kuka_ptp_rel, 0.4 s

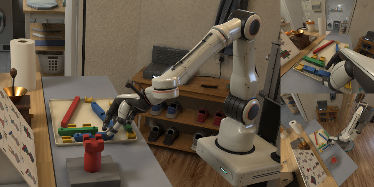R joints -14 6 116 -75 68 134, 632 -39 45, 53 -5 -85, -9 -100 0, 14, tips 22 42 175, 22 92 177, 9 62 103, -14 57 92, -30 56 83. Torso joints 405. Base. Camera 1127 1222 709, -41 -84 -35, -91 41 7

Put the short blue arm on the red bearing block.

PTP_REL {A1 -0.01, A2 0.55, A3 0.42, A4 -0.31, A5 -0.64, A6 1.18}
GRIP(21.6)
SET_thumb({thumb_x -0.6, thumb_y -5.0, thumb_z 1.2})
SET_index({index_x -0.7, index_y 5.0, index_z 1.3})
SET_middle({middle_x 0.1, middle_y -0.1, middle_z 2.4})
SET_ring({ring_x 0.0, ring_y -0.4, ring_z 2.4})
SET_little({little_x 0.3, little_y 0.0, little_z 1.0})
